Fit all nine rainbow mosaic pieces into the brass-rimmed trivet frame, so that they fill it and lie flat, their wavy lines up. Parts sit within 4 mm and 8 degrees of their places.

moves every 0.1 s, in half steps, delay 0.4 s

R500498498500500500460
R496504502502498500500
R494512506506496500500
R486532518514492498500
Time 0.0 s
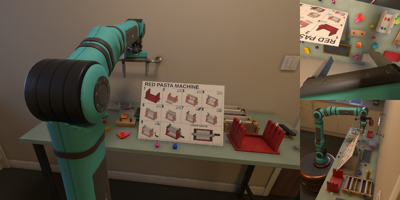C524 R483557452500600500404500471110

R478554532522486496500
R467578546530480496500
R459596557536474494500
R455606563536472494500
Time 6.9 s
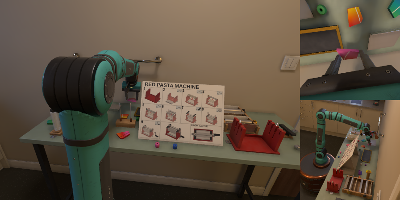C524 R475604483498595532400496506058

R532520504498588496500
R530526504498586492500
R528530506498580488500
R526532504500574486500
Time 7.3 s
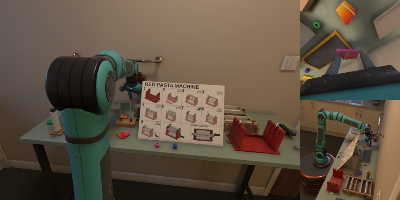C524 R480606483510596527415494553058

R522536504500562488500
R518538502502548488500
R510536502500530492500
R504528500500516496500
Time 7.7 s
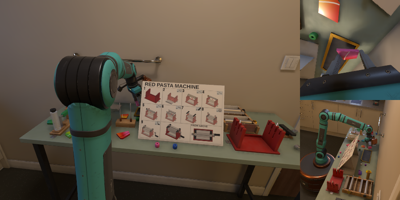C524 R485611484525595518450497586058

R502516498500508498500
hold
R500500498
hold
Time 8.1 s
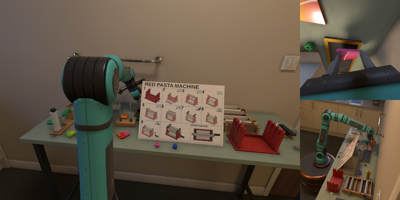C524 R488617485535593510474499597058

hold
hold
hold
hold
R498502498
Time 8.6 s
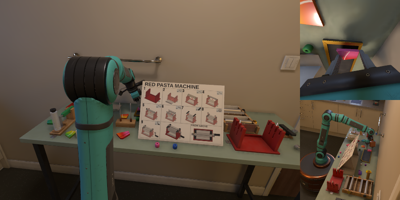C524 R488619485535593509476500597058

R498506498
R496508498
R498508498
R498508498
R500510498
R498508500
R496506502
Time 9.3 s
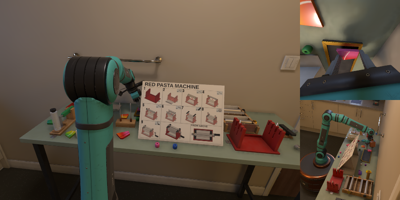C524 R488620485535593509476499597058

R496504502
R496504500
R498502498
hold
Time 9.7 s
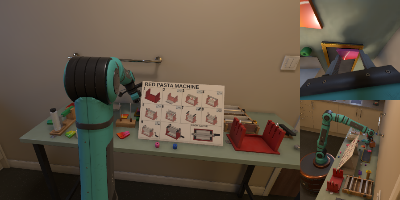C524 R488622485535593509476500597058

hold
R498498498500500502510
R498498498500500502506
hold
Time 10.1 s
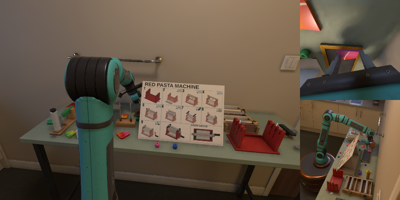C524 R488623486536593509477500597058

hold
hold
hold
R498486498
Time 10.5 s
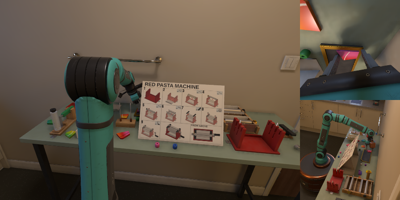C524 R487623486535593509477499597063

R496470494500496502500
R490444486502486504500
R484422474502474510500
R475402458504454514500
R465392442506436518500
R457394427508420516500
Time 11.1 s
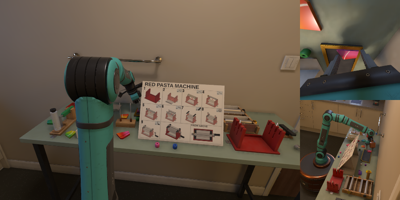C524 R487622486535593509476499597063

R451400419508412512500
R451410413506410504500
R451418409504410498500
R453430405502410490500
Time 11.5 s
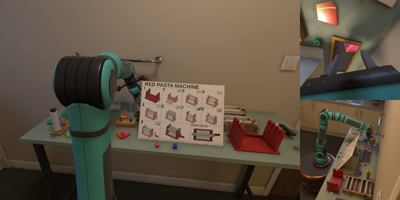C524 R484608480525595517455496589064

R457440403502410486500
R463452404502410482500
R467464404500410480500
R471478404500412478500
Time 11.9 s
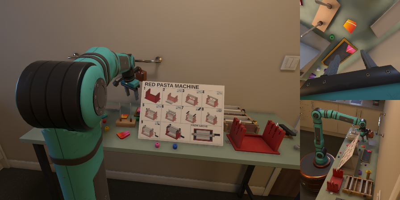C524 R476593467509595529418491556064

R475488406498412476500
R481502408498412476500
R485516412496412476500
R491532418494412476500
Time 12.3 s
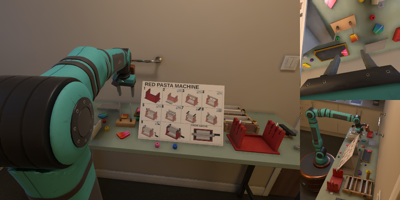C524 R469584451502594533400500508064

R493544424490412478500
R497554432488412482500
R499564438486412488500
R501572442482412496500
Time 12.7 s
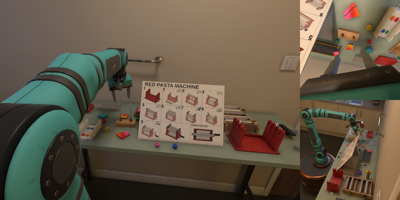C524 R466584436499595532410513458064

R503578448480412502500
R505580458478416510500
R506582464478422516500
R506580472480436516500
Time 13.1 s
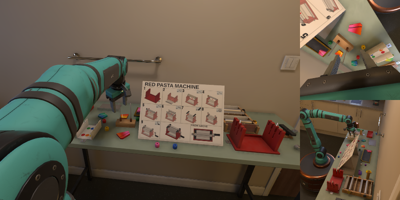C524 R465592424495597526444518419064

R504572478486452516500
R502556486490470510500
R502538492
R500520496498494502500
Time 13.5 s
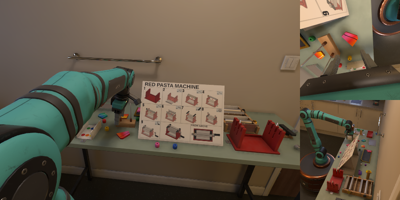C524 R465606417483598509488507401064

hold
hold
hold
hold
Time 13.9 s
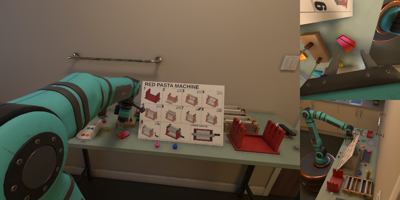C524 R465616414476597498510500401063

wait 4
R502510498500498500500
R502522498
R502530498500496500500
R502530498
R502526498
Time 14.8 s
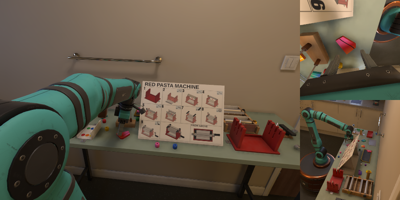C524 R465618414475597498511500401063

R500520498
hold
R500504498
hold
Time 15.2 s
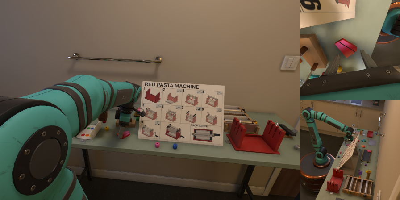C524 R466623414475597497513500401063

hold
hold
hold
hold
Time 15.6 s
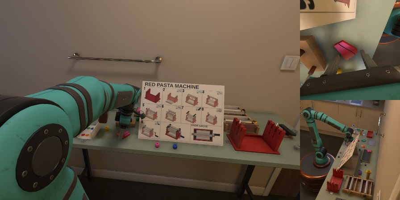C524 R466625414475597497513500401063

R500498500500500500496
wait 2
R500498498500500500496
hold
R500498498500500500496
hold
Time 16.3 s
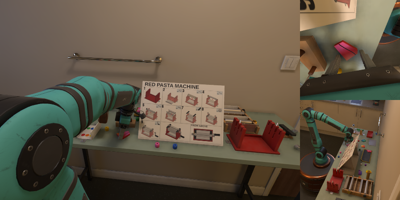C524 R466625414475597497513500401059

R500498498500500500496
hold
R500498498500500500496
hold
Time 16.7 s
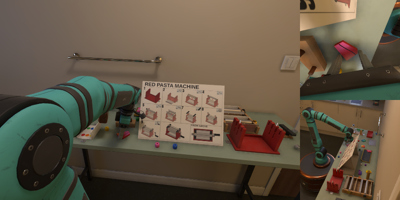C524 R466625414475597497513500401051

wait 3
R500486498
R500470500502504498500
R500442504504516494500
R502416510506532490500
R502396518512554486500
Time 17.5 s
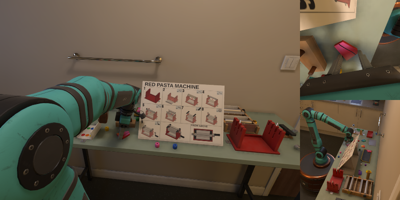C524 R466625414475597497513500401048

R504386528516572484500
R504388534520584486500
R503396538520588492500
R505410544518590498500
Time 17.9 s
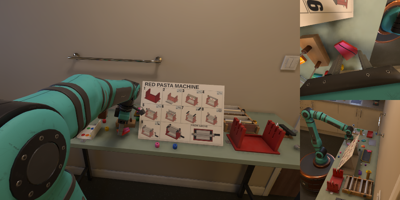C524 R466617415478598500506501400048

R505420548516592504500
R507432550514592508500
R505442552512592512500
R505450556512590516500
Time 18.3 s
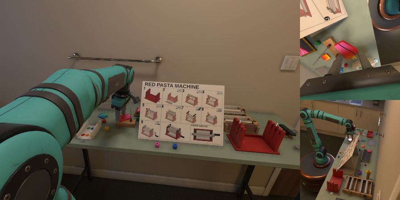C524 R466600420490598516463511408048

R505458560510590520500
R507466562508590522500
R507472564506590522500
R507478566504590522500
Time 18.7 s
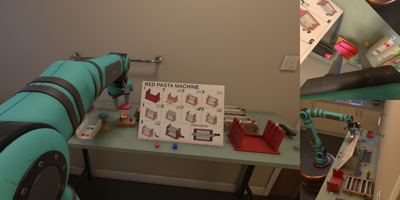C524 R467588429498596527421515440048

R507486566502590522500
R509496566502590522500
R513506564502592522500
R517518562500592520500
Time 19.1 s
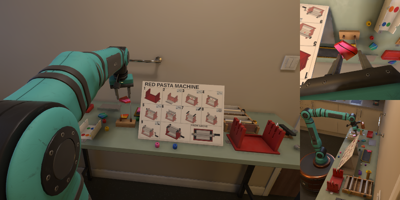C524 R468582439502595531401506488048

R523528560498592520500
R529542558498592518500
R535552554496592514500
R541562551494592512500
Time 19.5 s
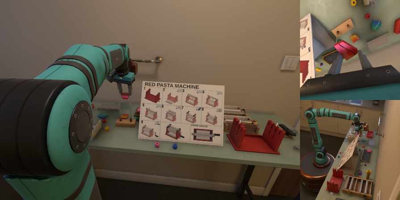C524 R470581450505595530408493539048

R547568547492592508500
R557578543488592504500
R563584539484590500500
R568588533482586494500
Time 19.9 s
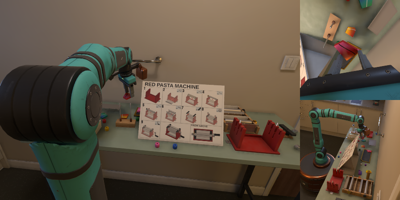C524 R474587461510596524442485580048

R568590527480580492500
R558582519484564490500
R544572513488548490500
R526554506492530492500
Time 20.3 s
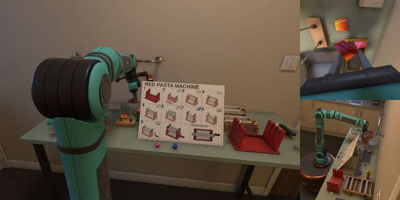C524 R483600468516598512492490599048

R514536502496516496500
R506520500
hold
hold
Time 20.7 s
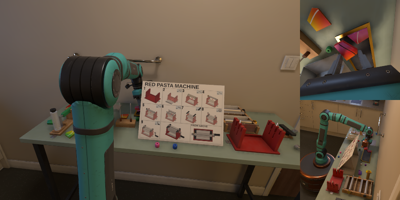C524 R493614472521598494531499595048

hold
hold
hold
hold
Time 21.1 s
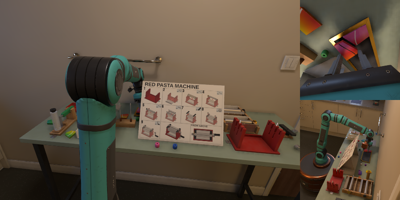C524 R495619473523597491538500593048

R498502498
R498506498500502500500
R498508498
R498508498
R498508498
R498510498
R496508496
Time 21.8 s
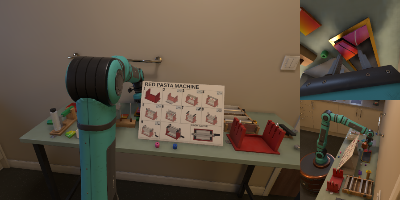C524 R495620473523597491538500593048

R494508496
R494506496
R496504496
R498502498
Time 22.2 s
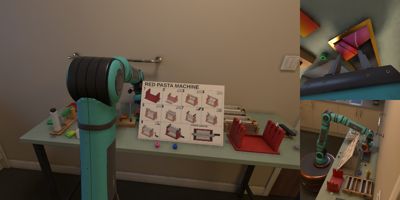C524 R495622473522597491538500592048

hold
R498500498
hold
hold
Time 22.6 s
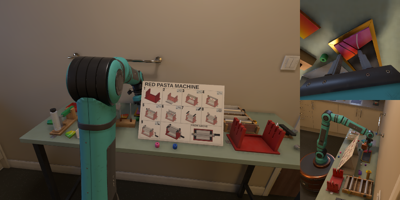C524 R494623473523597491538500592048

R498500498500500500510
R498500498500500500506
hold
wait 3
R498486498
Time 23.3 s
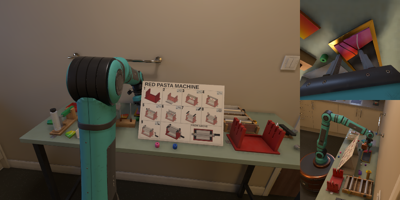C524 R494624473522597491538500592054

R494470498502496502500
R482444498508490506500
R466422498516480510500
R442408495526466516500
R418402495534454520500
R400404489534446520500
R388408483530442516500
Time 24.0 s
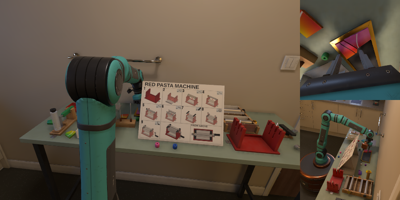C524 R493620473521597492536500593054

R384414472524444512500
R382422462520448508500
R385428448516454504500
R389432437516458502500
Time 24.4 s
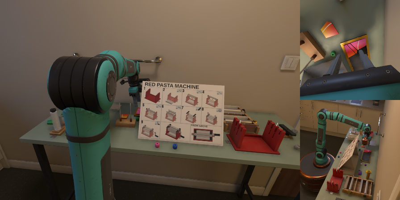C524 R482605472511599511515487598054

R393434427514464500500
R395436419512466500500
R397438413508468500500
R401442409506468500500
